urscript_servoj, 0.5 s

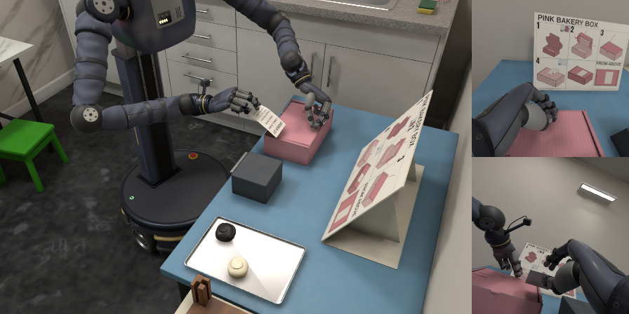R joints 35 40 -81 114 -71 -55 124, 512 -27 157, 77 49 -41, 47 -1 88, 15, tips 15 28 124, 23 58 125, 7 58 126, -10 40 66, -21 39 60. L joints 46 32 -59 91 19 -50 101, 663 91 96, 30 -60 -74, -89 -46 0, 0, tips 16 -41 124, 23 -50 125, 6 -49 125, -10 -41 60, -22 -40 55. Torso joints 679. Base. Camera 1228 -882 890, -53 56 -64, 75 67 -3
servoj([0.6032, 0.7006, -1.4214, 1.9823, -1.2370, -0.9594, 2.1633]) # right
rq_move(216) # right
set_thumb([0.015, 0.028, 0.124]) # right
set_index([0.023, 0.058, 0.125]) # right
set_middle([0.007, 0.058, 0.126]) # right
set_ring([-0.010, 0.040, 0.066]) # right
set_little([-0.021, 0.039, 0.060]) # right
servoj([0.7945, 0.5615, -1.0264, 1.5891, 0.3360, -0.8784, 1.7623]) # left
rq_move(255) # left
set_thumb([0.016, -0.041, 0.124]) # left
set_index([0.023, -0.050, 0.125]) # left
set_middle([0.006, -0.049, 0.125]) # left
set_ring([-0.010, -0.041, 0.060]) # left
set_little([-0.022, -0.040, 0.055]) # left
set_torso([0.679])
set_base([0.000, 0.000, 0.0000])

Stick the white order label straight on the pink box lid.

servoj([0.6627, 0.5745, -1.4075, 1.9161, -1.1344, -0.9475, 2.0649]) # right
rq_move(239) # right
set_thumb([0.016, 0.034, 0.123]) # right
set_index([0.023, 0.053, 0.125]) # right
set_middle([0.006, 0.051, 0.124]) # right
set_ring([-0.010, 0.041, 0.065]) # right
set_little([-0.021, 0.040, 0.059]) # right
servoj([0.7838, 0.7211, -0.9695, 1.7541, 0.4271, -0.9269, 1.7420]) # left
set_thumb([0.015, -0.045, 0.123]) # left
set_index([0.023, -0.048, 0.124]) # left
set_little([-0.021, -0.040, 0.055]) # left
set_base([0.000, 0.000, 0.0003])
